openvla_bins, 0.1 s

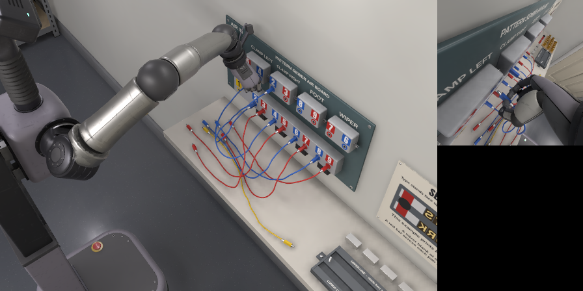R 94 -177 1442, 6 23 97, 61 76 -22, 1, tips 16 29 91, 16 47 92, 6 38 52, -9 36 46. Base. Camera 1269, -4 -63 -77

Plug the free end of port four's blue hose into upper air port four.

130 127 128 119 133 124 0 128 128 128 129 128 129 128 128 128 128 128 128 128 128 128
